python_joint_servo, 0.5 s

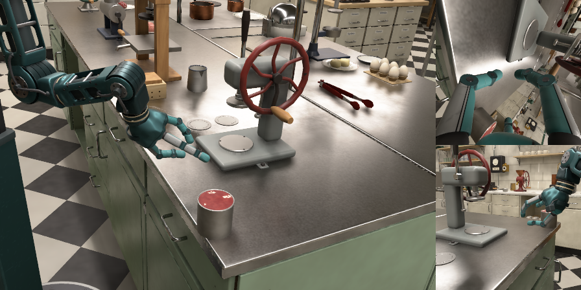R joints 95 4 105 18 -106 -30, 164 -410 966, 54 -59 -60, 18 -61 77, 87, tips 0 -22 153, 19 11 153, -97 56 136. Torso joints 811. Camera -700 -757 1471, 84 26 -47, 32 -94 6
arm.servo_j([1.658, 0.069, 1.833, 0.321, -1.852, -0.529])
arm.gripper.move(0.087)
arm.move_thumb(0.000, -0.022, 0.153)
arm.move_index(0.019, 0.011, 0.153)
arm.move_middle(-0.097, 0.056, 0.136)
torso.move(0.811)

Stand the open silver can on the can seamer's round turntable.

arm.servo_j([1.959, 0.131, 1.743, 0.486, -1.838, -0.447])
arm.move_index(0.018, 0.011, 0.153)
